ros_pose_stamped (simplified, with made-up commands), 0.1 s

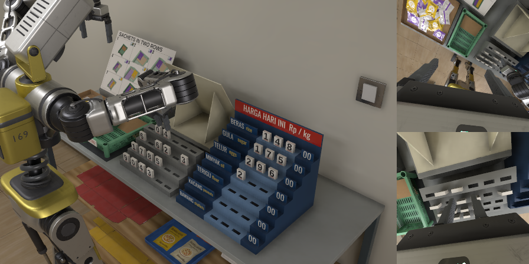R 454 -77 184, 25 0 -97, 1 -100 0, 37. L 403 220 469, 0 0 -100, 30 -95 0, 110. Base. Camera -445 -1208 1043, 59 61 -53, 71 -70 -2
right_pose: {position: {x: 0.4543, y: -0.0768, z: 0.1845}, orientation: {x: -0.992, y: -0.006, z: -0.126, w: 0.000}}
right_gripper: {position: 0.0368}
left_pose: {position: {x: 0.4029, y: 0.2205, z: 0.4694}, orientation: {x: -0.989, y: -0.151, z: -0.001, w: 0.000}}
left_gripper: {position: 0.1100}
base: {forward: 0.0000, left: 0.0000, turn_left: 0.000}

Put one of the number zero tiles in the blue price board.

right_pose: {position: {x: 0.4585, y: -0.0373, z: 0.1796}, orientation: {x: -0.992, y: -0.007, z: -0.128, w: 0.003}}
left_pose: {position: {x: 0.4030, y: 0.2203, z: 0.4690}, orientation: {x: -0.989, y: -0.151, z: 0.000, w: 0.000}}
